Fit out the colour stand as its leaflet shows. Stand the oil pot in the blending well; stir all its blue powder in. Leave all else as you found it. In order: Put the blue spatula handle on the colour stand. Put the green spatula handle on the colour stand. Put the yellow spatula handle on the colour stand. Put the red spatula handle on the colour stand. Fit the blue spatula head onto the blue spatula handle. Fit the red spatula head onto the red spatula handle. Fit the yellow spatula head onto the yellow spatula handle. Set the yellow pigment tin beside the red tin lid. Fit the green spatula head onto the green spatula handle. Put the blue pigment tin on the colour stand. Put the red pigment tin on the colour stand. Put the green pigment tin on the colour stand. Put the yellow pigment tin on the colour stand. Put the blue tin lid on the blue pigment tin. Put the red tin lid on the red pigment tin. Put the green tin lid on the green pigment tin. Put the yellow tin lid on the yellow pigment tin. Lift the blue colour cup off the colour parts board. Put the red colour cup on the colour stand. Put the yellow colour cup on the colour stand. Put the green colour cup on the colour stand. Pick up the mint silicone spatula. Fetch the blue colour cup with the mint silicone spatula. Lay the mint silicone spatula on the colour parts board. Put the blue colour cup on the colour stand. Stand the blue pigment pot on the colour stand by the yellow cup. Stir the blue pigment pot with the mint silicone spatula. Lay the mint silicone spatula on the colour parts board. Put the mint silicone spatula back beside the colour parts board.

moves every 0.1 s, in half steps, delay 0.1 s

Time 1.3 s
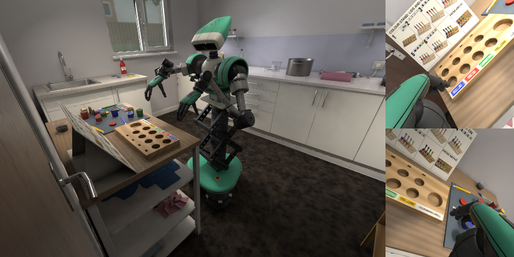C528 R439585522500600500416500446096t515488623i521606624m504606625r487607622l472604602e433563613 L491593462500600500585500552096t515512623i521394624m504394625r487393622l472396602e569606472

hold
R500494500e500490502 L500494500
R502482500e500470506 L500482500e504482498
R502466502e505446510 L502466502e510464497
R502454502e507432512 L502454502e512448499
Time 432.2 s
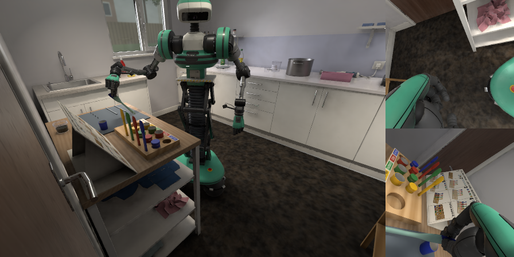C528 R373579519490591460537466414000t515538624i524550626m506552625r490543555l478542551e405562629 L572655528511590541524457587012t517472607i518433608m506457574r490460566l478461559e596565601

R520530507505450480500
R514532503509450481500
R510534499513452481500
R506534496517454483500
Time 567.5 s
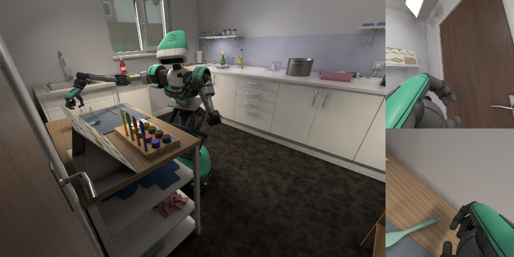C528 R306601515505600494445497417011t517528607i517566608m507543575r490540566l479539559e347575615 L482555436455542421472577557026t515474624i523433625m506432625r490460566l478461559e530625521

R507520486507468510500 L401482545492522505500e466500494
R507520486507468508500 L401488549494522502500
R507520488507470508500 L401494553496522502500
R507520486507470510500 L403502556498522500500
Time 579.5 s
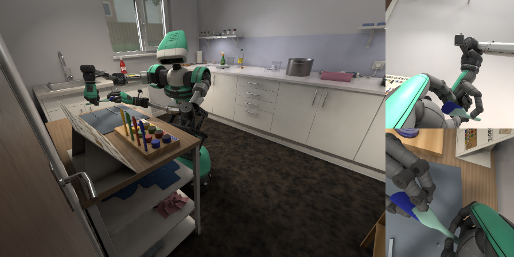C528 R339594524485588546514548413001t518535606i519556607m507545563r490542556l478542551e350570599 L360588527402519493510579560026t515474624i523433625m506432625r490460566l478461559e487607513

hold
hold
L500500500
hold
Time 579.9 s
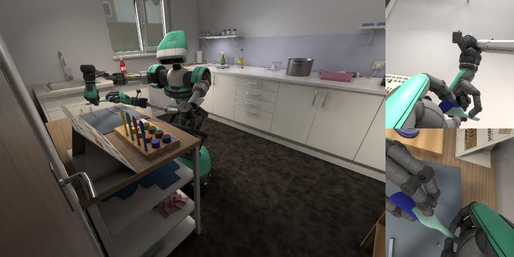C528 R339594524485588546514548413001t518535606i519556607m507545563r490542556l478542551e350570599 L359588527402519492510579560026t515474624i523433625m506432625r490460566l478461559e486607514

hold
Lt500496500i500504500m500504500
hold
Li500504500m500504500
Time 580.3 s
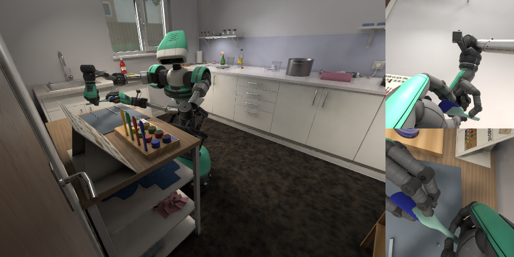C528 R339594524485588546514548413001t518535606i519556607m507545563r490542556l478542551e350570599 L358588527402519492510579560021t515471624i523435625m506435625r490460566l478461559e486607514

Lt500497500i500504500m500504500
Lt500497500i500504500m500504500
Li500504500m500504500
Lt500497500i500505500m500504500
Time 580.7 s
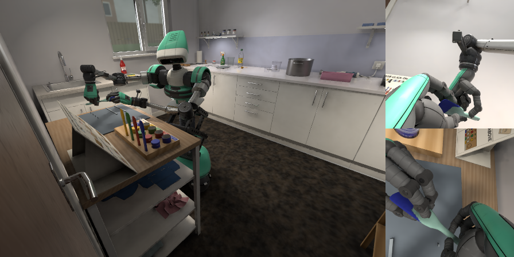C528 R339594524485588546514548413001t518535606i519556607m507545563r490542556l478542551e350570599 L358588527402519492510579560013t516468624i523440625m506440625r490460566l478461559e486607514

Lt499497500i500505500m500504500
Lt499497500i500505500m500504500
Lt500497500i500505500m500505500
Lt500496500i500505500m500504500
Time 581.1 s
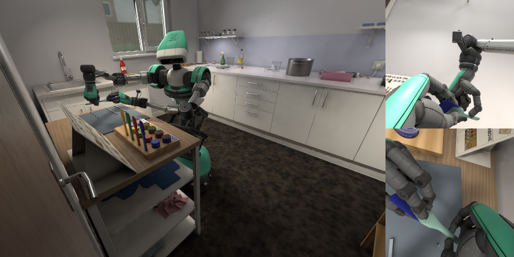C528 R339594524485588546514548413001t518535606i519556607m507545563r490542556l478542551e350570599 L358588527402519492510579560005t515465624i523446626m506444625r490460566l478461559e486607514

Lm500505500
Lt500498499i500502499m500501499
Lt501490497i499505498m500504498r500500498l501499498
Lt502483494i498507497m499506496r500500497
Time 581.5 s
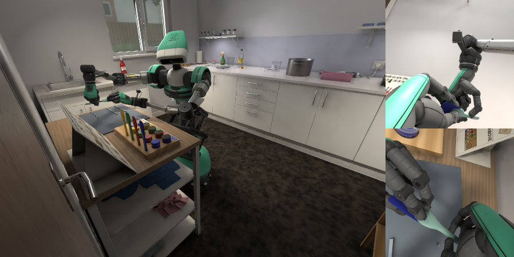C528 R339594524485588546514548413001t518535606i519556607m507545563r490542556l478542551e350570599 L359588527402519492510579560001t515464624i524448625m506447625r490460566l479461559e486607514

Lt502481493i498509496m499508496l501499497
Lt502481493i497510496m499509496r500500497
Lr500500497l500500498
Ll500500498
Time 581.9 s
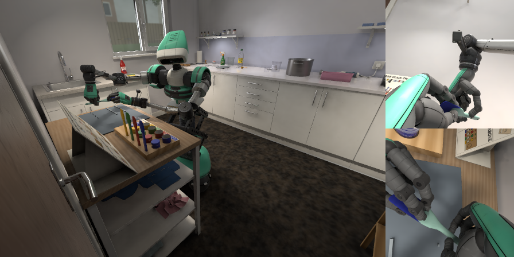C528 R339594524485588546514548413001t518535606i519556607m507545563r490542556l478542551e350570599 L358588527402519492510579560000t515462624i523448625m506447625r490460563l479460556e486607514

Lr500500497l500500498
hold
Lr500499497l500499498
hold
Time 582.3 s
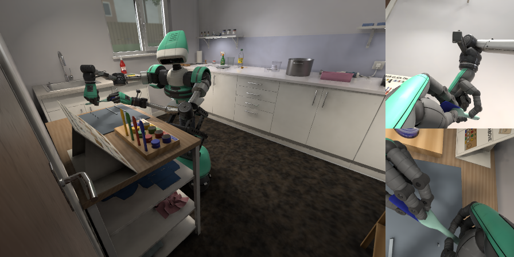C528 R339594524485588546514548413001t518535606i519556607m507545563r490542556l478542551e350570599 L358588527402519492510579560000t515462624i523448625m506447625r490460560l479460554e486607514

hold
Lr500499498l500499498
hold
hold
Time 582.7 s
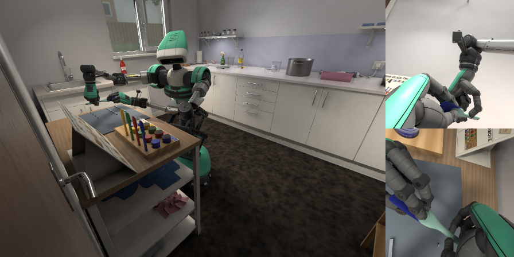C528 R339594524485588546514548413001t518535606i519556607m507545563r490542556l478542551e350570599 L358588527402519492510579560000t515462624i523448625m506447625r490458557l478459552e486607514

Lr500499499
hold
hold
Rt501504499i501496498
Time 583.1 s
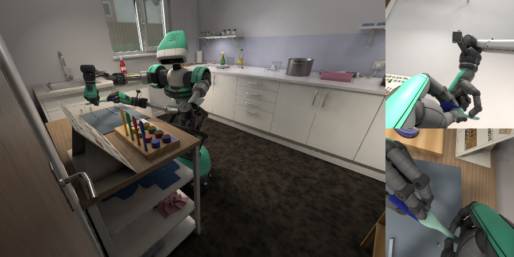C528 R339594524485588546514548413001t518535606i519556607m507545563r490542556l478542551e350570599 L358588527402519492510579560000t515462624i523448625m506447625r490458556l478458551e486607514

Rt501500500i500499500
Rt500499500i500501500
Rt500498500i500501500
Rt500497500i500502499
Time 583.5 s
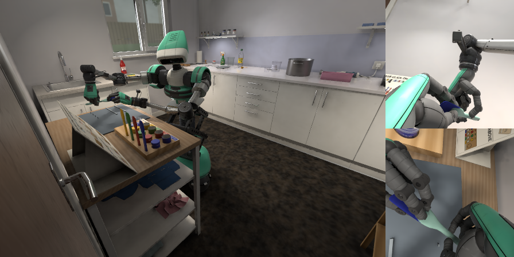C528 R339594524485588546514548413003t518533606i518558608m507545563r490542556l478542551e350570599 L358588527402519492510579560000t515462624i523448625m506447625r490458556l478458551e486607514

Rt500497501i500502499
Rt499492500i498511499m500499504r500500503l501498502
Rt499490501i498513500m500498507r500499504l500499503
Rt499493500m500499508r500497505l501498506
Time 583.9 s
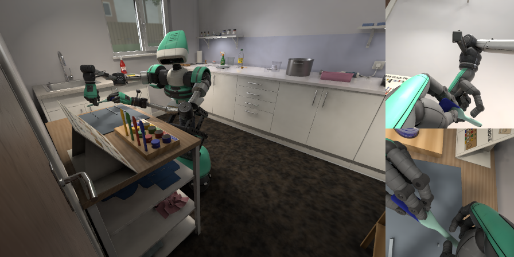C528 R339594524485588546514548413015t517525607i517567607m507544566r490542558l478541553e350570599 L358588527402519492510579560000t515462624i523448626m506447625r490458556l478458551e486607514

Rm499500507r500499506l500500504
Ri500501500m499500505l500499502
Rr500501503l500500502
Rr500500502
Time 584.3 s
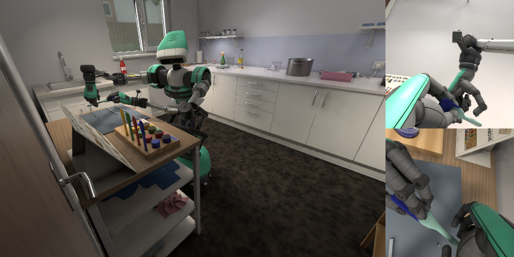C528 R339594524485588546514548413020t517522607i517572607m506543573r490541564l478540557e350570599 L358588527402519492510579560000t515462624i523448626m506447625r490458556l478458551e486607514

Rr500500502
Rl500500501
R502498500
R502496498
